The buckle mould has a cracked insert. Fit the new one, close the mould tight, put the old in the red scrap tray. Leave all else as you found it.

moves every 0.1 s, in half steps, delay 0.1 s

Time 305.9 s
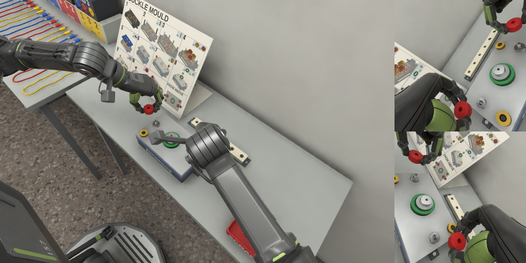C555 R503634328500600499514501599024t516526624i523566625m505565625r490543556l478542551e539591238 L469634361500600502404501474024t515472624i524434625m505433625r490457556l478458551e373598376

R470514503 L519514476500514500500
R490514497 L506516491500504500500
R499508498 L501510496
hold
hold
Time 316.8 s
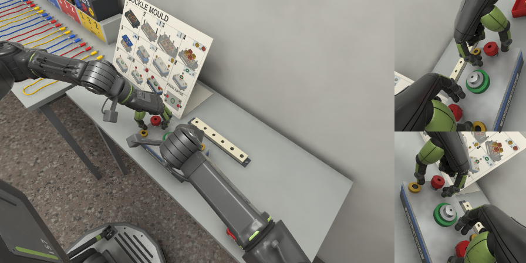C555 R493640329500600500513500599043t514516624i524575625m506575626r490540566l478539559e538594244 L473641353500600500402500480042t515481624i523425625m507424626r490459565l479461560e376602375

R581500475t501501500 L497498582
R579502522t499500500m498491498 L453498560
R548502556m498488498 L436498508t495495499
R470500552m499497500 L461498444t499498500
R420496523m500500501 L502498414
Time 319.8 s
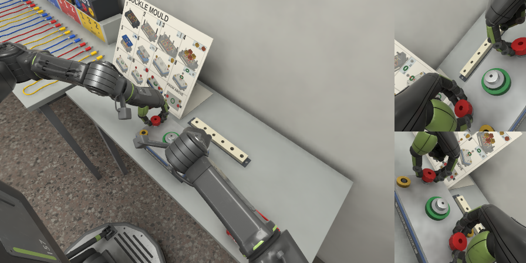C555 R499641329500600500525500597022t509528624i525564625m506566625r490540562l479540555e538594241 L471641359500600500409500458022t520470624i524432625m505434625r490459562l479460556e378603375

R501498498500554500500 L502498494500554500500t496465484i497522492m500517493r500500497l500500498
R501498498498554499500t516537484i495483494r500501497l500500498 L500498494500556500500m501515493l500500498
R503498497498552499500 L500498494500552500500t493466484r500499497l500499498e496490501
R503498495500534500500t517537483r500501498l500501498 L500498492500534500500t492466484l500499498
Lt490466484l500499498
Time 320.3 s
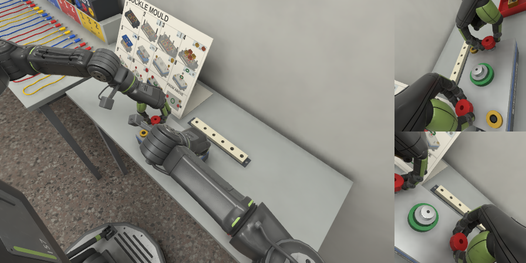C555 R498641330500600501565500576021t507528623i524563625m505566625r490541558l479540553e535594252 L471641359500600500400500502021t524470624i523432625m505436625r490459558l479460553e373601375

Rt518538483r500501498 Lt489466484r499499499
hold
R503498495t515529489i497487495m500485493 Lt495474490i499517495m501511495r500499499l500499499
R503498495498502499500t505510498i499496499m500495498r500500501 L500496492t496491498i500506499m500504499r501500500l500499500
R503496495t499499500i500501500m500501500r500499501 Lt500501500i500499500m500499500l500500501
Rt499497500i500503500m500503500 L499496489t499503500i500497500m500497500r500501501l500501501
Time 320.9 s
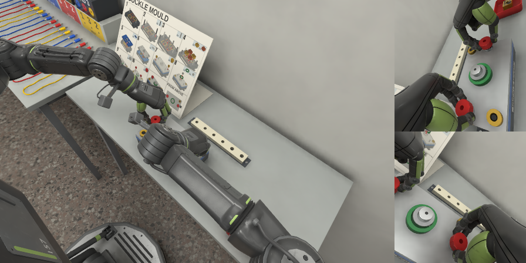C555 R498641329500600501567499574022t508528624i524564625m505567625r490542556l478541551e535594253 L471641359501600500400501504021t525470624i523432626m505436625r490458556l478458551e373601375

Rt500496500i500504500m500505500 Lt499505500i500495500m500495500
Rt504483500i500516500m500516500r500499504l500499501 Lt495519500i500484500m501483500r500501502l500500502
R499496498t506481500i500523499m501517500l500498505 L500496500t493520500m502478499r500501506l501502503
R498480499t505486500i499517499m501512500l500499504 L500480500t493514500m502485499l501501505
R499462498500498500500t503499500i499502500m501500500r499501504 L499462498t495503500i500500499m501498500
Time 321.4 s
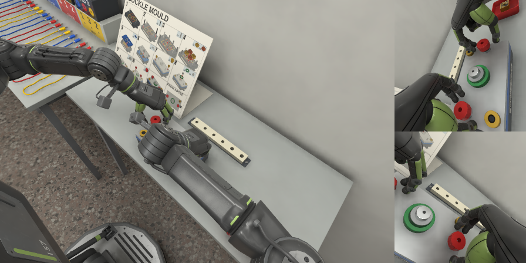C555 R499640329500600500568500574059t512510624i525585625m505584625r491540561l478540554e535593253 L471640358500600500400500506059t519489624i523416626m506415625r491460561l478460554e373601375

R501442488500494500500t502491500i499506500m501508500r500500504l500500502 L490446497500498500500t497510500i500490499m500492500r500500502l500500503
R503434474500490500500t502480499i500518500m500520500r500500504 L482438497500492500500t499521499i500480499m500480501r500500502
R506438454500480500500t501480499i500519499m500521500r500500502 L468446496500480500500m500481500l500500502
R510448438500470500500r500500501l501500502 L453458496500470500500t500512498r499500502
R512454431502464501500 L445464496500466500500i500497499
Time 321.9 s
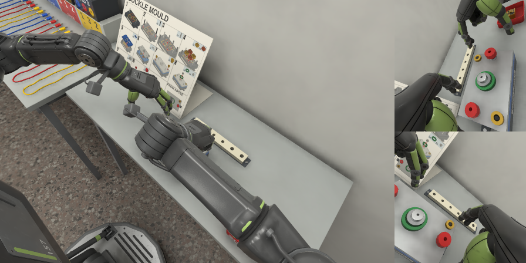C555 R500626322501600500559500581096t515490623i524604625m506604626r490540565l478540557e538586242 L466627358500600500400500495096t516511624i523396625m506395626r491460565l478461559e368595375

R511458433502466501500 L443466496499464502500r500500501
R508466444500472500500l500500501 L443468498499464502500
R506476460500480500500 L445468498500466500500
R503486480 L451474498500472500500
L461480498500478500500
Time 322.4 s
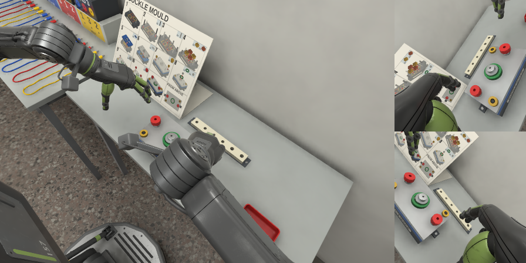C555 R503617308501600501537499593096t515488623i524605624m506606625r490540566l479540559e540584224 L451619357500600500407501464096t516512623i523394624m506394625r490460566l478460559e357590373

R498498499498500501500 L478488498499488502500
hold
R501498498500500500500
hold
hold
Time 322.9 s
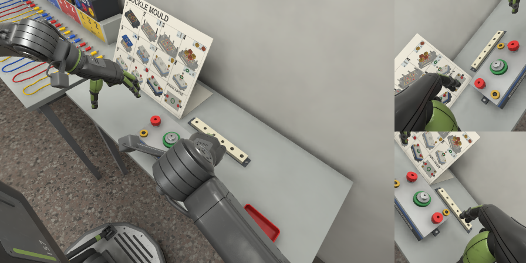C555 R503617308500600500537500593096t515488623i524605624m506606625r490540566l479540559e540584225 L447617357500600500410500457096t516512623i523394624m506394625r490460566l478460559e356589373

hold
hold
hold
hold
hold
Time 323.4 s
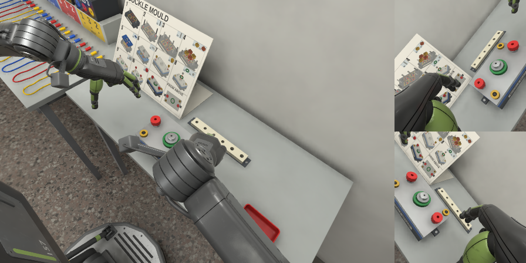C555 R503617308500600500537500593096t515488623i524605624m506606625r490540566l479540559e540584224 L447617357500600500410500457096t516512623i523394624m506394625r490460566l478460559e356589373

hold
hold
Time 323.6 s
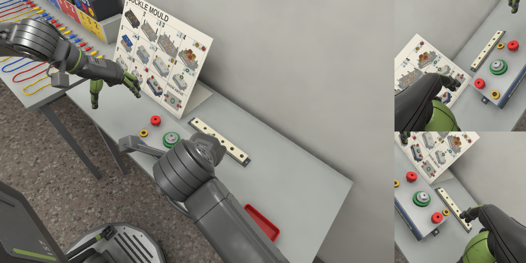C555 R503617308500600500537500593096t515488623i524605624m506606625r490540566l479540559e540584224 L447617357500600500410500457096t516512623i523394624m506394625r490460566l478460559e356589373

hold
hold
hold
hold
hold
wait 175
done
